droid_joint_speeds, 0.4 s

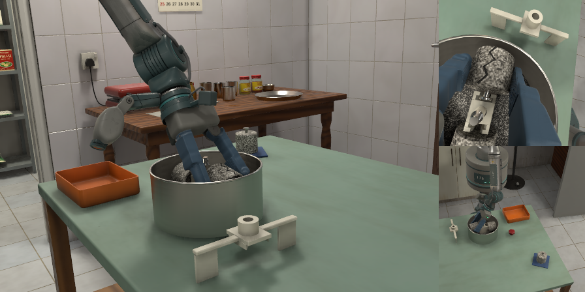R joints -16 57 92 -58 42 -50, 659 36 856, 24 -52 -82, -91 -42 0, 61. Torso joints 246. Camera 577 -661 1101, 14 96 -24, 99 -16 -5

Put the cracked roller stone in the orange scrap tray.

[-0.05, -0.36, 0.22, 0.02, 0.04, -0.09, 0.52, 0.000]
